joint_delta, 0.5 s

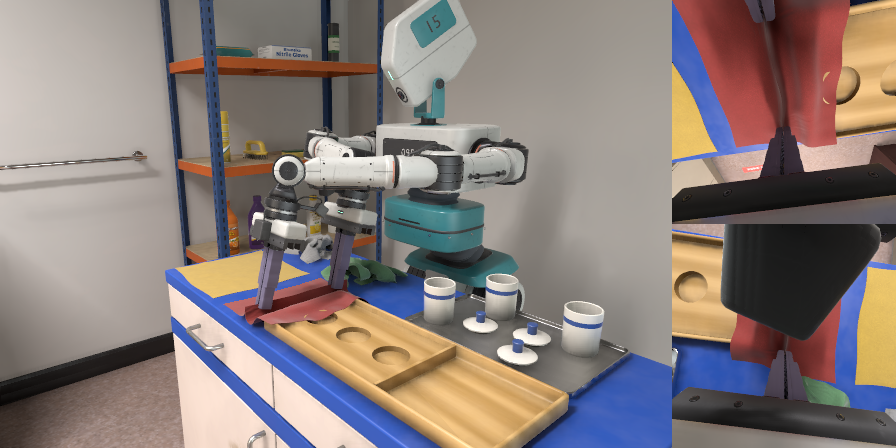R joints 97 -16 -96 58 -94 83 -105, 511 145 30, 25 0 -97, -1 -100 0, 2. L joints 93 13 -90 46 -96 79 -147, 686 143 31, 26 -1 -97, 1 100 0, 2. Torso joints 217. Base. Camera 1114 934 404, -59 -77 -24, -79 61 -1

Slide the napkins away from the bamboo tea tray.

R534490525478521531484498 L532501510492512533487503 B500500500
